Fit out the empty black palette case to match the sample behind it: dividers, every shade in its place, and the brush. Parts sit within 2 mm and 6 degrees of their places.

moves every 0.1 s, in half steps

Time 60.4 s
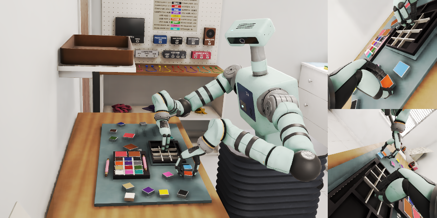C518 R510642576497600495515495401001t513530604i518543605m504544605e530625664 L532644530500600500600500500028t513483605i518443605m504442605e615608485

R500498502t501505498i499497499m500499499
R500500500500500502500t501506498m500498499
hold
R504496501
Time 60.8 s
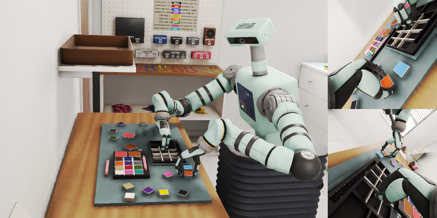C518 R510643576497600495515495401000t513531604i517543605m503544605e530626664 L532644530500600500600500500028t513483605i518443605m504442605e615608485

R504496501t500505499
R505498503
R503498503
R499498504
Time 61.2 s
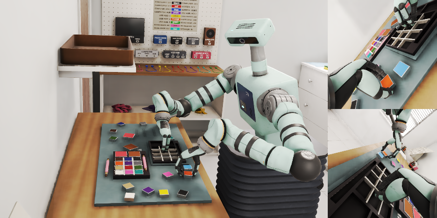C518 R510643576497600495515495401000t513531604i517543605m503544605e531626664 L532644530500600500600500500028t513483605i518443605m504442605e615608485

R498498502
hold
hold
R500500502499500496500t500504499
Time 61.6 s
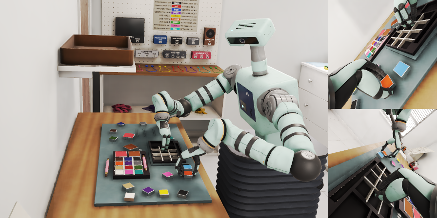C518 R510643576497600495515495401000t513531604i517543605m503544605e531626664 L532644530500600500600500500028t513483605i518443605m504442605e615608485

R500500502499500494500t500501500i500499500m500499500
R500500502t500499500i500501500m500501500
Rt500498500i500501500m500501500
Rt500497500i500502500m500502500
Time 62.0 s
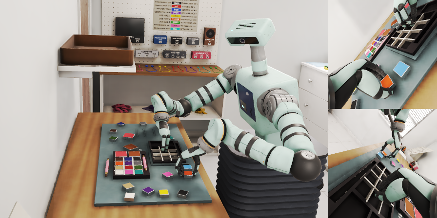C518 R510643576499600494515494401002t513530604i518544605m503545605e531626664 L532644530500600500600500500028t513483605i518443605m504442605e615608485

Rt500497500i500503500m500503500
Rt500493501i500508500m500508500
R502496502t500490501i500508500m500508500
R503484503500500502500t500489501
